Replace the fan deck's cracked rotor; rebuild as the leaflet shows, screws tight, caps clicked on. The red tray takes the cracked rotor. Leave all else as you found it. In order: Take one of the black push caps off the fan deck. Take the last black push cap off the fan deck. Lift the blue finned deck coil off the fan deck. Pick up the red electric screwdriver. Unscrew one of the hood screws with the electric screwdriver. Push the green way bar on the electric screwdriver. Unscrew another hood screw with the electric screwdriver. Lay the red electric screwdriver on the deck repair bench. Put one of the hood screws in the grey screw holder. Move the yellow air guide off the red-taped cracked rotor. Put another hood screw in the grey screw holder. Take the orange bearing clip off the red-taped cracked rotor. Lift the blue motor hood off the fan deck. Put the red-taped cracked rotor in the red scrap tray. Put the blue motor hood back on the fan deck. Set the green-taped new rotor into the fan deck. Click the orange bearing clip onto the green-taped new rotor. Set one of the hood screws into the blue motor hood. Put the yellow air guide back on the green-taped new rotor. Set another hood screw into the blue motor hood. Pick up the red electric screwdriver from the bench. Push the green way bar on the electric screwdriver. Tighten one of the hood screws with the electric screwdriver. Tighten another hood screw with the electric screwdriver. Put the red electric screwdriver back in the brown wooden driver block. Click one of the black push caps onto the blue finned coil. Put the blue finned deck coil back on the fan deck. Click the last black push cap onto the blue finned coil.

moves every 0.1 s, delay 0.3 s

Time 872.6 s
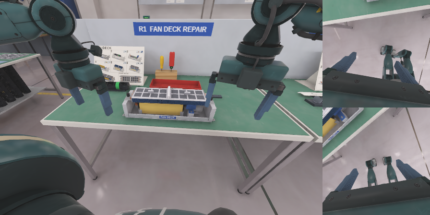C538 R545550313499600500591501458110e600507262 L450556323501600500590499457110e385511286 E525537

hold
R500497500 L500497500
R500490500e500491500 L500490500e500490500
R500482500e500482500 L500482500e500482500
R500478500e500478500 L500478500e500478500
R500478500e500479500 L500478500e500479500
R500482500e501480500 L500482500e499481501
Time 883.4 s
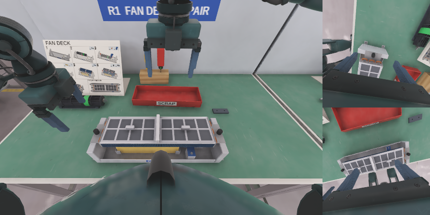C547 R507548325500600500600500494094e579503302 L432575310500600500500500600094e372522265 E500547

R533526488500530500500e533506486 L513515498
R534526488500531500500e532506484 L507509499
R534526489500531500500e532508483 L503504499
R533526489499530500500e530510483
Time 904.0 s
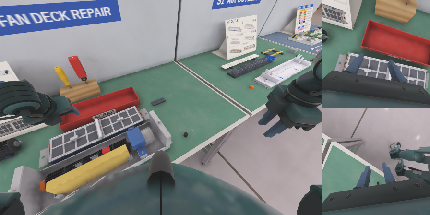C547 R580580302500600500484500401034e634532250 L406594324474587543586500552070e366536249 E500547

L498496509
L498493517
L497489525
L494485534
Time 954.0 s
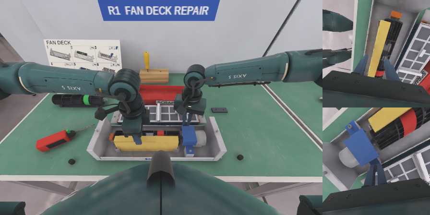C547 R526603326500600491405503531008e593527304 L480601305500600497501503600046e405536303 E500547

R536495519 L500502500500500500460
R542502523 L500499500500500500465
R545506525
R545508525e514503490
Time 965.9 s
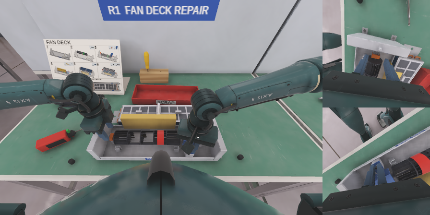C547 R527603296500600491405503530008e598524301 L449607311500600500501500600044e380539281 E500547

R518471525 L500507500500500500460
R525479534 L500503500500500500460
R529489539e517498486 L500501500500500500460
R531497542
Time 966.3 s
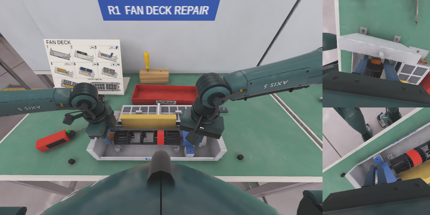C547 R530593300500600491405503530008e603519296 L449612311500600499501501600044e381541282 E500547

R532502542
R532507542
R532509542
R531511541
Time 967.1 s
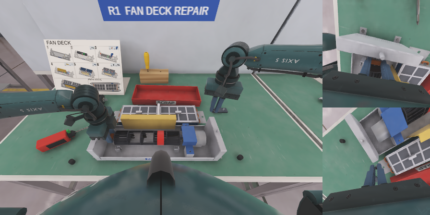C547 R556593336500600491405502530008e610525292 L449613311500600499501501600026e381542282 E500547

R523528533e486511513
R517530525e488515511
R511529515
R505523507
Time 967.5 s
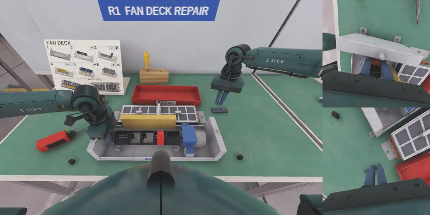C547 R569604354500599490405503530008e605530297 L449613311500600499501501600026e381542282 E500547

R500514503
R499507501
hold
hold
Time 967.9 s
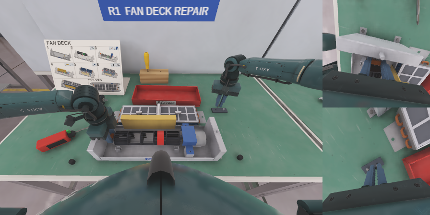C547 R572613359500600490405503530008e602536299 L449613311500600499501501600026e381542282 E500547

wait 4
R500503500
R500507500
R500509500
R500508500
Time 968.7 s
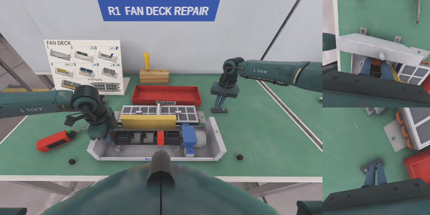C547 R572614359500600491405503530008e602536299 L449613311500600499501501600026e381542282 E500547

R500505500
hold
hold
hold
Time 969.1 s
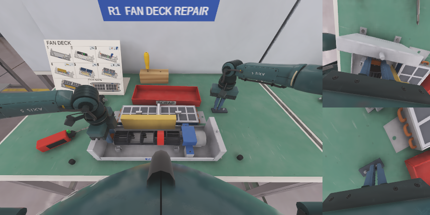C547 R572618359500600491405503530008e602538300 L449613311500600499501501600026e381542282 E500547

R500502500 L500497500
R500505500500500500512 L500492500
L500484500
L499480500
L498470501
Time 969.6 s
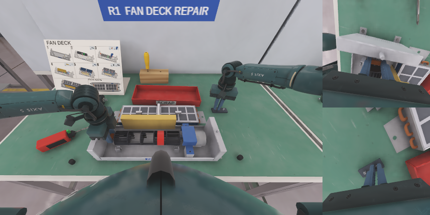C547 R572619359500600491405503530012e602539300 L449611311500600499501501600026e381541282 E500547

L495463504
L486465511
L477474520
L469490528
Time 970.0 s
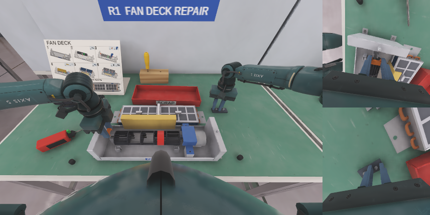C547 R572619359500600491405503530020e601539300 L447597313500600500501500600026e379537280 E500547

L464505533e494500491
R500498500 L463516534501499501500e496503494
R500496500 L464521533e499504498
R500491501 L465525532
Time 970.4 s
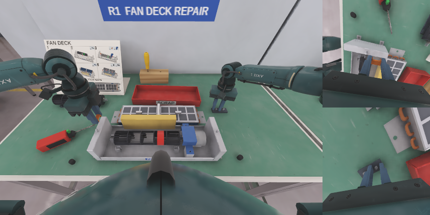C547 R572620359500600491405503530020e602539300 L435594323501600498501502600026e376535276 E500547

R499484501500499500500 L467527532
R494477497500494500500 L470532528
R489474491501487501500 L474535524
R482476484501480501500 L482535517
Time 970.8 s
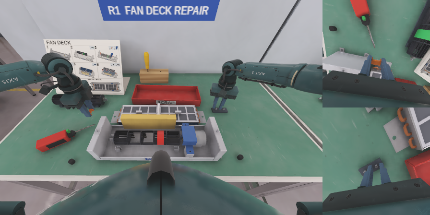C547 R572614359500600491404503528020e602537299 L418605339500600498500502600026e377537277 E500547

R477481478500474501540 L490532510
R475486475500471501540 L496525505
R474489474500470502540e504491496 L499517501501500500500
R474491474500470502540e502490497 L501511500
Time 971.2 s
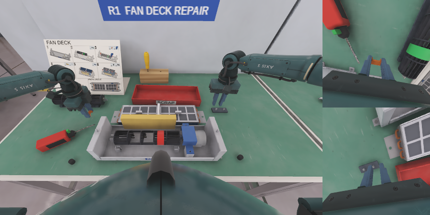C547 R565605353501600493400502501020e605531297 L411618345500600499501501600026e379542280 E500547

R474492474500470502540 L501507500
R474493474500471502540 L500504500
R475494474501471501534
R474495474501471501500
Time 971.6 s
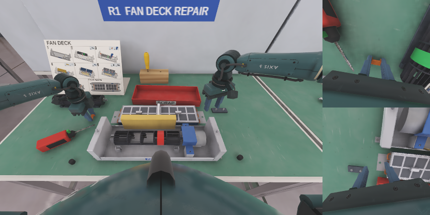C547 R552600339502600495413499452060e607528295 L411624345500600499501501600026e380545281 E500547

R474495474500471502500
R474496474500471502500
R474496473500471502500
R474496474500471501500
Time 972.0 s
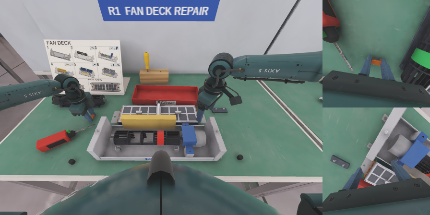C547 R541598328502600498442499419090e606526296 L411624345500600499501501600026e380545281 E500547

R476497475501472501500e489495507
R479498478501476501500e491495506
R482498482500480501500e491497506
R487499488499486501500
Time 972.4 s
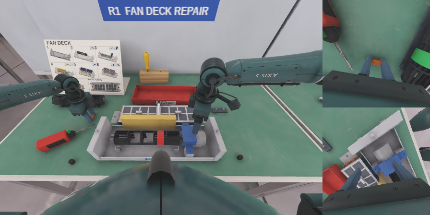C547 R532596318501600500477500403090e602525298 L411624345500600499501501600026e380545281 E500547

R492499492500492501500
hold
hold
R500500500499500500500
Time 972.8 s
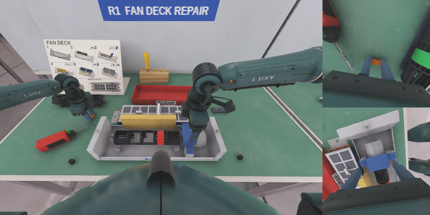C547 R526595311500600500500500400090e599524300 L411624345500600499501501600026e380545281 E500547

hold
hold
hold
hold
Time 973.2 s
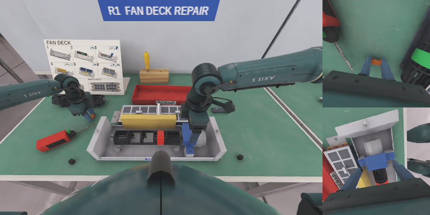C547 R526595311500600500500500400090e599524300 L411624345500600499501501600026e380545281 E500547

R500503500 L500501500500500500518
R500506500
R501511500500499500500
R502516500
R501520500
R500522500
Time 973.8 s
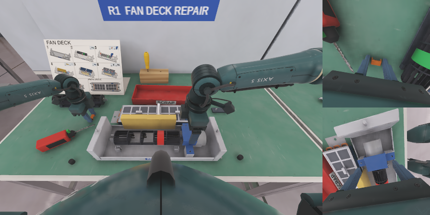C547 R526597311500600500500500400090e599526301 L411624345500600499501501600044e380545281 E500547

R500518500
R500512500501500500460 L500499500
R500506500501500499460 L500494500
R500502499500500500460 L500488500
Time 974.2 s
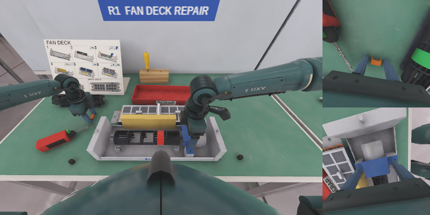C547 R526606311500600499501499400090e598530302 L411624345500600499501501600044e380545281 E500547

R500500500500500500460 L500486500
R501500500500500500490 L500487500
R500500500500500500490 L500492500
R500500500500500500490
